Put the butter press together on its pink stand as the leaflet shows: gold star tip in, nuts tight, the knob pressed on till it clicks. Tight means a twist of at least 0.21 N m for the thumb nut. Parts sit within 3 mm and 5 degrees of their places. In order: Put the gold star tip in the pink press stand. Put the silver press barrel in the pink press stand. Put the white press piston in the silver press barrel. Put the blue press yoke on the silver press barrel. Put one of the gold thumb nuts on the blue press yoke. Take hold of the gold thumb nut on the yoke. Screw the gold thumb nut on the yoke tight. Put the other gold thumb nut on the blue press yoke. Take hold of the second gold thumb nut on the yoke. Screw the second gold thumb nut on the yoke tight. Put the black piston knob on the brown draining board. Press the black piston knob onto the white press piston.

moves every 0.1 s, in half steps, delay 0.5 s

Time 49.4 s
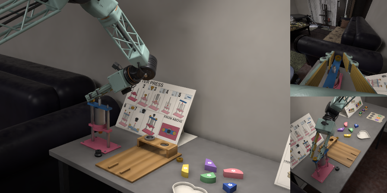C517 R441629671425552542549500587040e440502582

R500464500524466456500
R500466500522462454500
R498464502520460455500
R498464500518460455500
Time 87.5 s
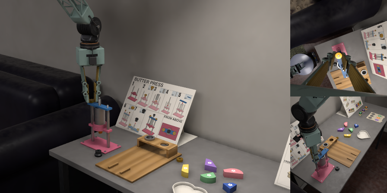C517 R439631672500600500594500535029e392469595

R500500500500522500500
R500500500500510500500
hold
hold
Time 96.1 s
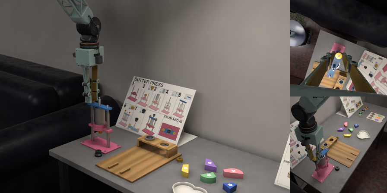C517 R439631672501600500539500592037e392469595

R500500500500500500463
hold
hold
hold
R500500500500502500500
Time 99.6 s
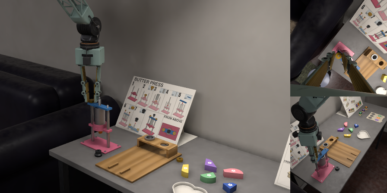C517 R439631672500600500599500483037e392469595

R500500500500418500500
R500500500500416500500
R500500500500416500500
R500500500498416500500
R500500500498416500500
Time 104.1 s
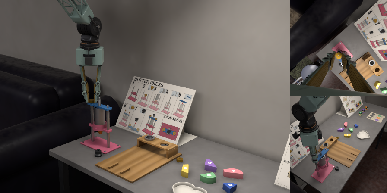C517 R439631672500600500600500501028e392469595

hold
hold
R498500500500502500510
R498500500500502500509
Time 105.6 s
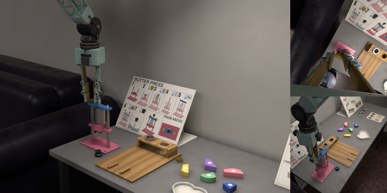C517 R439631672500600500594500467037e392469596

R500500500500416500500
R500500500500416500500
R500500500500418500500
R500500500498418500500
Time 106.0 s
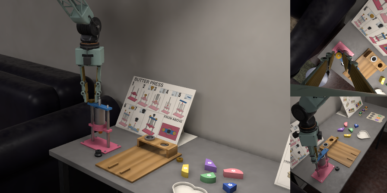C517 R439631672500600500600500497037e392469595

R500500500500416500500
R500500500500424500500
R500500500500454500500
hold
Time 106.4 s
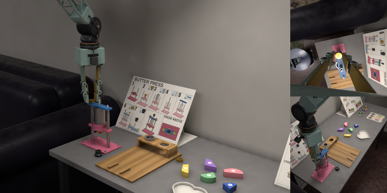C517 R439631672500600500580500560037e392469595

R500500500500498500500
hold
hold
R500500500500502500463
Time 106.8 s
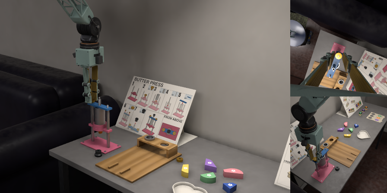C517 R439631672500600500535500593037e392469595

hold
hold
hold
R500500500500506500500
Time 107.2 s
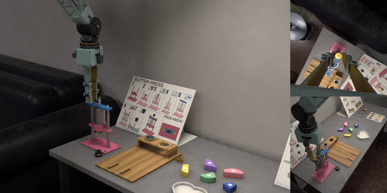C517 R439631672500600500533500595037e392469595

R500500500500534500500
R500500500500560500500
R500500500500570500500
R500500500500564500500
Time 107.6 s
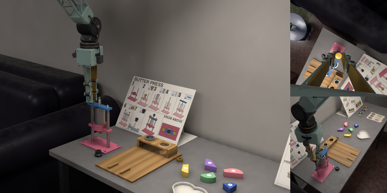C517 R439631672500600500533500594028e392469595

R500500500500560500500
R500500500500552500500
R500500500500532500500
hold
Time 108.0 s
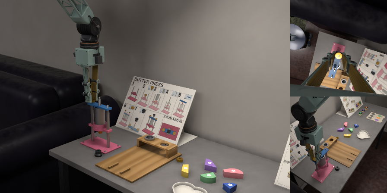C517 R439631672500600500558500582030e392469595

hold
R500500500500508500500
R500500500500534500500
R500500500500560500500
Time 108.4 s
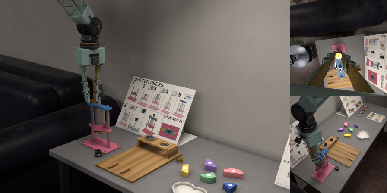C517 R439631672500600500585500553027e392469596

R500500498500570500500
R500500498500564500500
R500500500500560500500
R500500500500556500500
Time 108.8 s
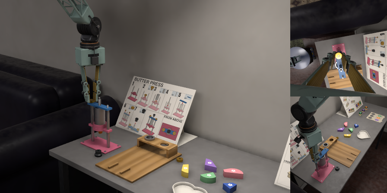C517 R439631672500600500589500545028e392469596

R500500500500536500500
hold
hold
hold
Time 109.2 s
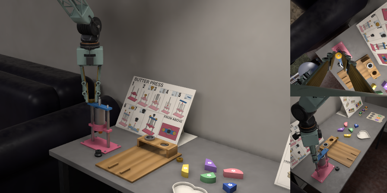C517 R439631672500600500600500500029e392469595

R500500500500498500510
hold
hold
hold
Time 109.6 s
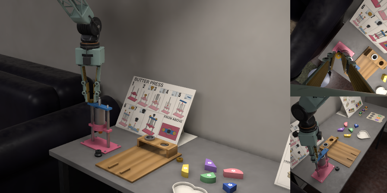C517 R439631672500600500599500483027e392469595

hold
hold
R500500500500482500500
R500500500500450500500
R500500500500426500500
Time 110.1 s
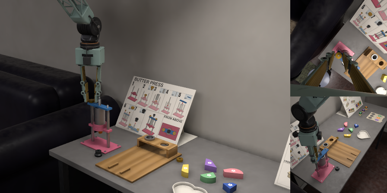C517 R439631672500600500599500484037e392469595

R500500500500416500500
R500500500500416500500
R500500500500416500500
R500500500500416500500
R500500500500416500500
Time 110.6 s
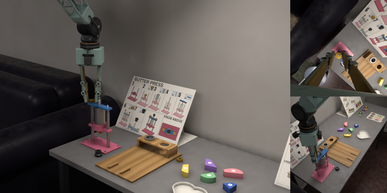C517 R439631672500600500600500499037e392469595

R500500500500418500500
R500500500500418500500
R500500500500424500500
R500500500500452500500
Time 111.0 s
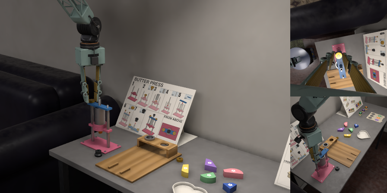C517 R439631672500600500578500562037e392469595

hold
hold
R500500500500502500463
hold
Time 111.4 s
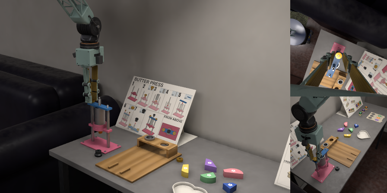C517 R439631672500600500529500596037e392469595

hold
hold
hold
hold
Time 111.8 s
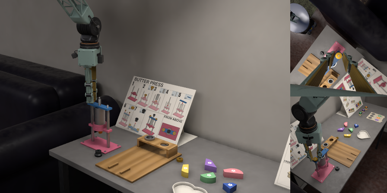C517 R439631672500600500516500599037e392469595

hold
R500500500500518500500
R500500500500548500500
R500500500500568500500
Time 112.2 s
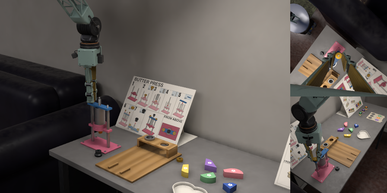C517 R439631672500600500516500599027e392469595

R500500500500568500500
R500500500500562500500
R500500500500560500500
R500500500500546500500
R500500500500522500500
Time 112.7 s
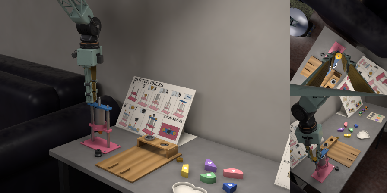C517 R439631672500600500530500595028e392469595

hold
hold
R500500500500530500500
R500500500500560500500
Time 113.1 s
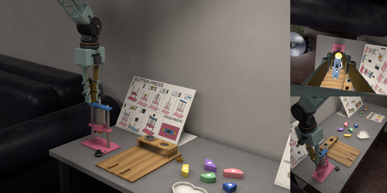C517 R439631672500600500572500569029e392469596

R500500500500570500500
R500500500500564500500
R500500498500560500500
R500500498500556500500
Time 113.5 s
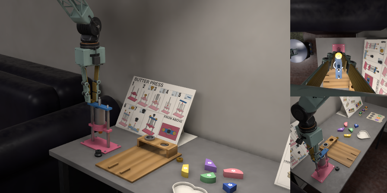C517 R439631672500600500576500565028e392469596

R500500500500536500500
hold
R500500502500502500500
hold
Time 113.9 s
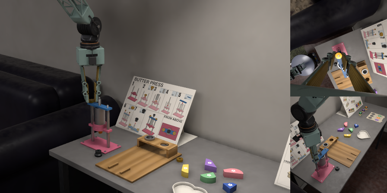C517 R439631672500600499596500528029e392470596

hold
R500500500502500500521
hold
hold
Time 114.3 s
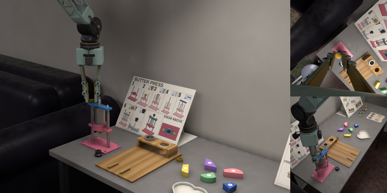C517 R439631672500600499600500501029e392470596

hold
hold
hold
R500498500
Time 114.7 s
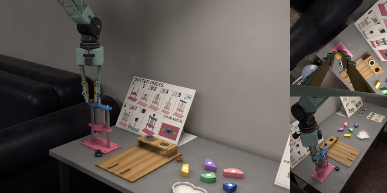C517 R439631672500600500600500501029e392469595

R500486500
R500470500
R500446500500498500500
R504428497498496500500
R521416491498490500500
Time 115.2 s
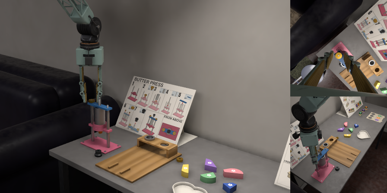C517 R439631672500600500600500501050e392469595

R544422480498484500500
R572460466498482502500
R591500457498482502500
R599538454498482502500
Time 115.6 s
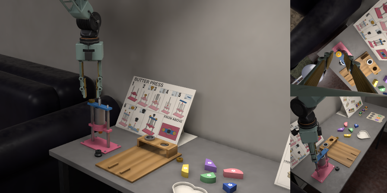C517 R439621672501600500600499502050e390464592

R597548454500480500500
R593552455500480498500
R593552455500482498500
R593554457500482498500
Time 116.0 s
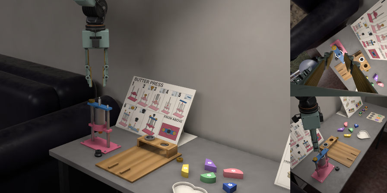C517 R449610667500600500599500513050e392460586

R593554455501482496500
R591552455501482496500
R593550455501482496500
R593552457499482496500
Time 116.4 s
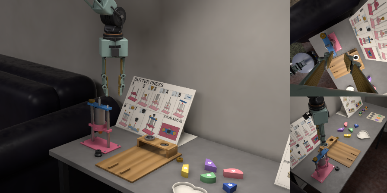C517 R471621657499600499596501528050e409469583

R593554457499480496500
R591552457500480498500
R593552455502482498500
R593552457501482496500
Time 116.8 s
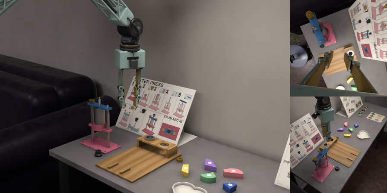C517 R487630649499600500592501539050e419476581

R591554457501482496500
R591554457501482496500
R591556457501482496500
R587560457501482496500
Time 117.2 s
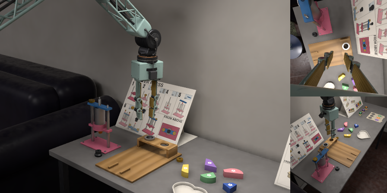C517 R506641640498600499586502551050e432487578

R580568463499482496500
R566576468499482496500
R548578479501484494500
R529566488501488494500
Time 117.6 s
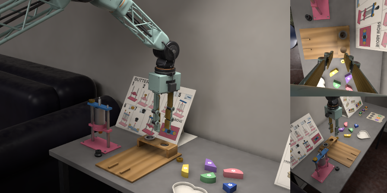C517 R527653630498600500577502563050e448504573

R512548496501492496500
R502524500
hold
hold
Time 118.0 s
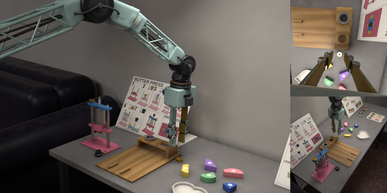C517 R540665624498600499569502572050e456517570

R500500500500500498500
R500504500
R500514502
R498528502
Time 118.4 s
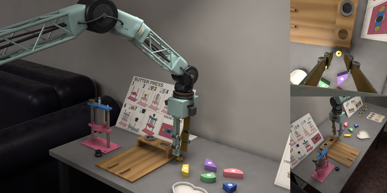C517 R543674622499600500566501575050e459525570

R498540502
R500540500
R502532500
R500522500
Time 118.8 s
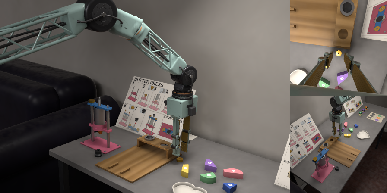C517 R543674622500600500566500575050e459524570

hold
hold
hold
R500500500
